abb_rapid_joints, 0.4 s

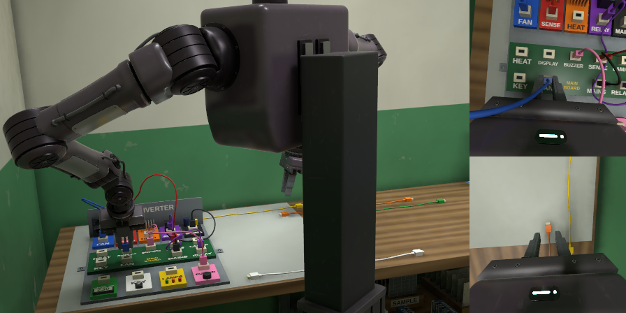R joints 61 83 -97 86 -45 10 38, 392 -487 929, 13 19 -97, 82 -57 0, 30. L joints 58 43 -96 96 -32 -28 88, 496 96 912, 38 -27 -88, -58 -81 0, 17. Torso joints 904. Base. Camera -612 840 1442, 66 -71 -23, -74 -67 -5
T_ROB_R: MoveAbsJ [61.3,83.0,-97.3,85.8,-45.5,9.7,38.0], vmax, fine, tool0;
T_ROB_R: g_MoveTo 29.7;
T_ROB_L: MoveAbsJ [57.7,43.2,-95.7,96.1,-31.8,-28.3,87.7], vmax, fine, tool0;
T_ROB_L: g_MoveTo 16.8;
Set_torso [904.4];
Set_base [0.0,0.0,0.0];

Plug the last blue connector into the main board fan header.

T_ROB_R: MoveAbsJ [67.2,79.4,-102.8,77.0,-50.2,9.6,34.4], vmax, fine, tool0;
T_ROB_L: MoveAbsJ [56.8,42.0,-96.2,94.2,-30.7,-28.6,87.1], vmax, fine, tool0;
T_ROB_L: g_MoveTo 0.0;
